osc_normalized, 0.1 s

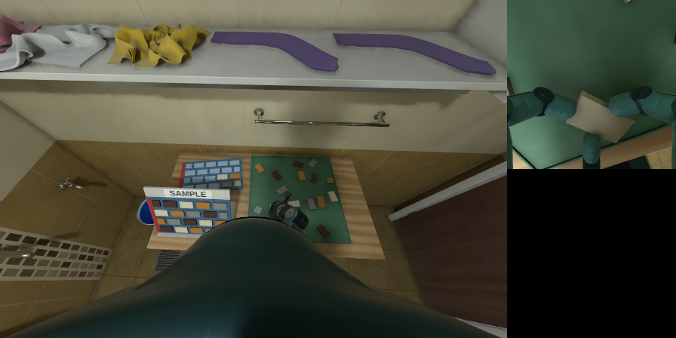R 332 -114 42, 0 -1 -100, -85 -52 0, 36, tips 0 -24 135, 23 13 137, -24 14 137. Base. Head 0 57. Camera 99 0 863, 54 0 -84, 0 -100 0

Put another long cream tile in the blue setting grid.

[0.098, 0.107, 0.022, 0.004, 0.002, 0.072, 0.71, 0.000, 0.000, 0.000, 0.000, 0.000, 0.000, 0.000, 0.000, 0.000, 0.000, 0.000, 0.000, 0.000, 0.000]
